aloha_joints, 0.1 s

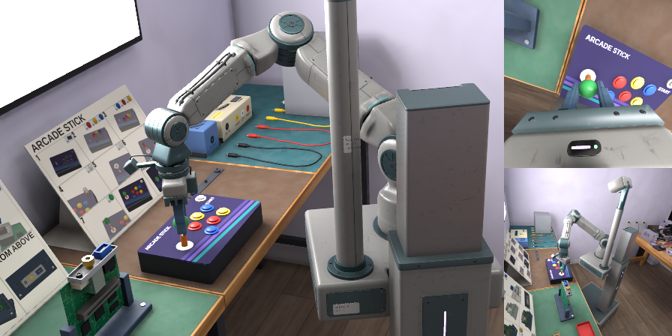R joints -36 58 77 107 -62 71 -140, 98 488 114, 1 0 -100, 100 6 1, 33. Torso joints 494. Base. Camera -1238 284 867, 90 3 -43, -1 -100 -9
[-0.624, 1.014, 1.342, 1.860, -1.076, 1.233, -2.438, 0.30, 0.494, 0.000, 0.000, 0.000]

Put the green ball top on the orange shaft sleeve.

[-0.626, 1.026, 1.338, 1.863, -1.089, 1.229, -2.430, 0.26, 0.494, 0.000, 0.000, 0.000]
